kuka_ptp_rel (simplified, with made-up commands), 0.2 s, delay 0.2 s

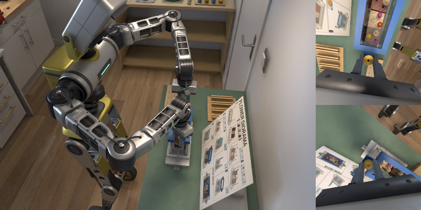R joints 83 27 -89 96 84 -88 -165, 441 -77 167, 0 0 -100, -82 58 0, 25. L joints 98 42 -107 111 -89 76 165, 407 155 170, 0 -1 -100, -99 -13 0, 27. Torso joints 467. Base. Camera 581 -751 1065, -23 67 -71, 96 30 -2

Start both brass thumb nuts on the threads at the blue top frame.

R: PTP_REL {A1 -0.11, A2 0.04, A3 0.18, A4 -0.08, A5 0.09, A6 -0.08, A7 1.86}
R: GRIP(19.5)
L: PTP_REL {A1 -0.05, A2 0.04, A3 0.05, A4 0.08, A5 -0.11, A6 -0.02, A7 -1.91}
L: GRIP(17.2)
